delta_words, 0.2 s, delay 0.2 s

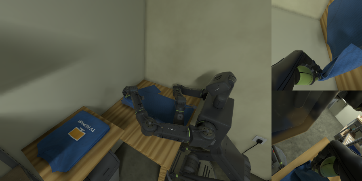R 313 852 621, -1 100 0, -21 -1 -98, 0, tips 13 39 125, 22 46 124, 2 49 126, -13 47 122, -28 49 109. L -101 734 886, -54 82 17, -26 3 -97, 0, tips 13 -42 125, 22 -52 126, 2 -50 126, -13 -48 122, -28 -49 110. Base. Camera 1745, -1 60 80, 100 2 0

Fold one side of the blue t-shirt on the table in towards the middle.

R left 9 near 15 open 1t506533485i496485493m503490495r500500500l500501500 L left 27 down 1 near 43 ccw 3 open 1t506468485i497518492m503510494r500500500l500500500 B500500500
